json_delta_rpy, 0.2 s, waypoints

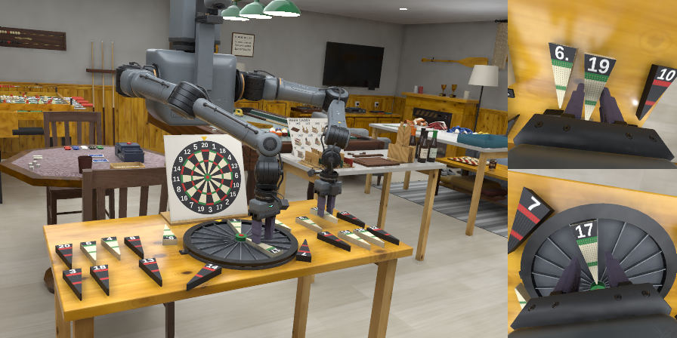R 560 33 59, 0 0 -100, 30 -95 0, 46. L 404 392 54, 1 0 -100, -1 100 0, 30. Base. Camera 1705 -656 586, -85 48 -23, 47 88 7

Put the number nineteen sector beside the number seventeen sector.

{"right": {"position": {"x": -7.9, "y": -27.0, "z": 12.0}, "rotation": {"roll": 0.1, "pitch": -0.6, "yaw": 0.0}, "grip": 0.45}, "left": {"position": {"x": 8.0, "y": -19.0, "z": 15.0}, "rotation": {"roll": 0.0, "pitch": 0.0, "yaw": -9.0}, "grip": 0.29}, "base": {"forward": 0.1, "left": 0.1, "turn_left": 0.0}}
